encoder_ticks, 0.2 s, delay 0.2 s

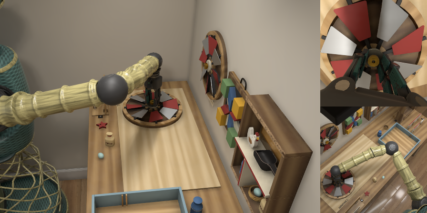R joints 113 29 64 93 -70 -76 -164, 797 -72 72, 0 0 -100, -65 76 -1, 37. Torso joints 491. Camera 303 -1478 1065, 29 77 -57, 94 -33 4
3336,2376,2777,3102,1250,1186,185,37,491

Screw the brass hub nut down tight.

3356,2367,2747,3103,1272,1206,475,15,492
